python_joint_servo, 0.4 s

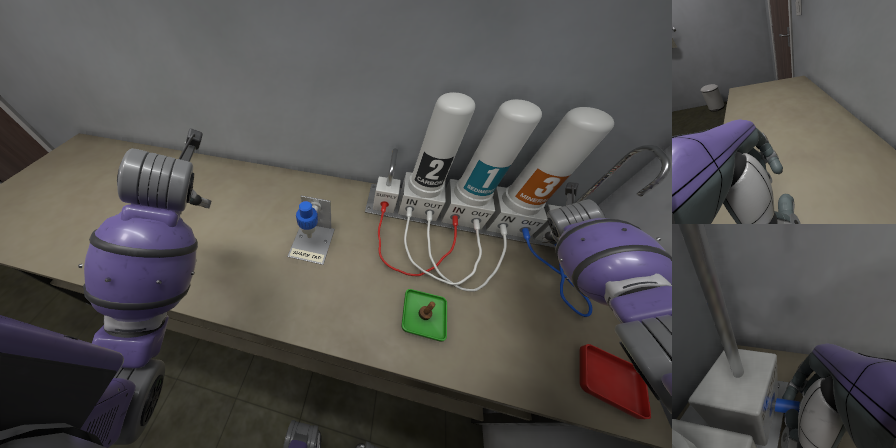R joints 66 29 -42 39 11 -58 124, 635 -447 29, 50 7 -86, -11 -98 -15, 0, tips 10 39 104, 18 59 108, 7 45 63, -11 43 55. L joints 21 20 12 130 -13 -108 85, 409 395 196, 46 -2 -89, 2 -100 4, 15, tips 17 -26 106, 17 -68 108, 6 -44 75, -10 -40 66. Torso joints 484. Base. Head 14 52. Camera 128 18 589, 60 15 -79, 24 -97 0
right.servo_j([1.151, 0.510, -0.726, 0.674, 0.192, -1.008, 2.157])
right.gripper.move(0.000)
right.move_thumb(0.010, 0.039, 0.104)
right.move_index(0.018, 0.059, 0.108)
right.move_middle(0.007, 0.045, 0.063)
right.move_ring(-0.011, 0.043, 0.055)
left.servo_j([0.374, 0.354, 0.204, 2.275, -0.231, -1.880, 1.488])
left.gripper.move(0.015)
left.move_thumb(0.017, -0.026, 0.106)
left.move_index(0.017, -0.068, 0.108)
left.move_middle(0.006, -0.044, 0.075)
left.move_ring(-0.010, -0.040, 0.066)
torso.move(0.484)
base.move(0.000, 0.000, 0.000)
head.move(0.243, 0.909)

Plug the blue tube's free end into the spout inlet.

right.servo_j([1.209, 0.459, -0.730, 0.548, 0.188, -0.933, 2.126])
right.move_thumb(0.021, 0.064, 0.086)
right.move_index(0.025, 0.030, 0.085)
right.move_middle(0.007, 0.044, 0.063)
left.servo_j([0.379, 0.354, 0.199, 2.264, -0.233, -1.876, 1.490])
head.move(0.241, 0.906)
